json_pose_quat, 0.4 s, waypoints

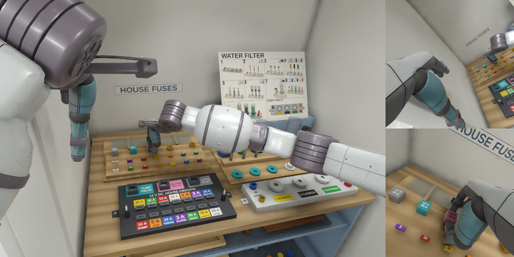R 949 102 34, 8 14 -99, 98 -17 5, 10, tips 24 36 133, 27 77 135, 8 55 84. L 575 360 410, 25 9 -96, -97 9 -24, 119, tips 22 14 152, 30 -130 154, 6 -130 154. Base. Camera 132 362 650, 75 -41 -52, -44 -90 7
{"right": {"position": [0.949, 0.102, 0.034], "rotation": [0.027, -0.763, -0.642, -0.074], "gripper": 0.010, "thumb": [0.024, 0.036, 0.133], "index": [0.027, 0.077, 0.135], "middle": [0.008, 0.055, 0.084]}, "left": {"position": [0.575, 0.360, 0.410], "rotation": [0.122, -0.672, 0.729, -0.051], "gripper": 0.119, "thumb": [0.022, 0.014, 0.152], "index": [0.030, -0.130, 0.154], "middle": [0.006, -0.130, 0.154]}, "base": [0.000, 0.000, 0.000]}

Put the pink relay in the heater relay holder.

{"right": {"position": [0.911, 0.106, 0.075], "gripper": 0.000, "thumb": [0.025, 0.045, 0.130], "index": [0.029, 0.067, 0.131], "middle": [0.008, 0.056, 0.079]}, "left": {"position": [0.575, 0.359, 0.410]}, "base": [-0.001, 0.000, 0.000]}
